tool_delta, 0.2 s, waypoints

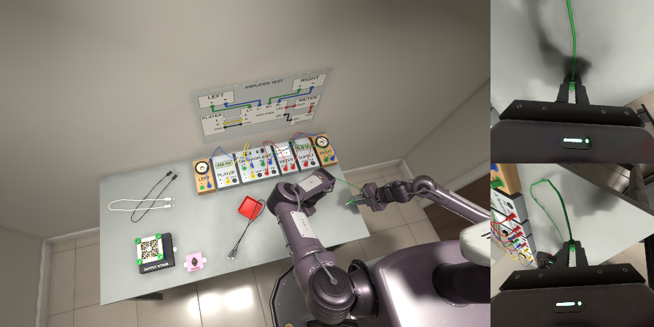R 477 1147 400, -54 83 13, 52 45 -73, 11. L 233 1253 373, -29 94 -16, 48 0 -88, 11. Base. Camera 2067, 0 89 45, 100 0 0

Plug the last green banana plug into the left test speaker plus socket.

R501498500501501497489 L498499498500500500489 B500500500
